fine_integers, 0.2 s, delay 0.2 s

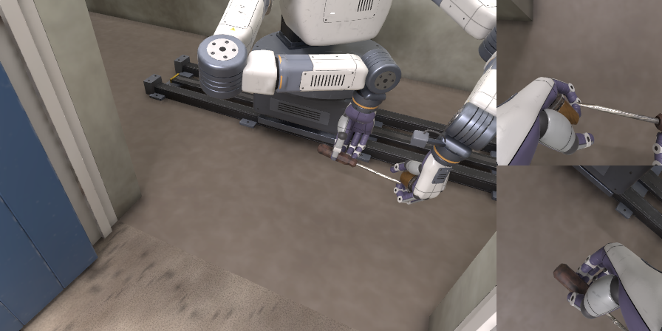R 417 -150 199, 38 -49 -78, -63 48 -61, 16, tips 15 31 124, 18 62 125, 5 60 125, -13 58 121, -28 59 109. L 511 -30 164, -74 -8 -66, -67 15 73, 20, tips 14 -20 126, 22 -52 99, 3 -57 116, -12 -50 94, -20 -36 87. Base. Camera 977 -542 746, -71 22 -67, 29 96 1
41704,-15002,19870,-11911,25784,-9633,1584,1469,3051,12376,1821,6222,12514,466,6046,12470,-1268,5840,12104,-2763,5914,10925,51095,-3031,16367,15869,-17732,-6195,1995,1397,-1977,12591,2191,-5207,9902,323,-5737,11622,-1157,-5038,9362,-1974,-3619,8712,0,0,0

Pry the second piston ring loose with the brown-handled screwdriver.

42117,-14383,19877,-11920,25809,-9566,56,1576,6879,10561,1982,3640,11388,447,5086,12044,-1202,5357,11926,-2753,5939,10926,51084,-3035,16384,15881,-17744,-6180,0,1543,-3981,11960,2166,-5150,9816,328,-5661,11604,-1134,-4771,9079,-1654,-2907,7427,-3,3,-3
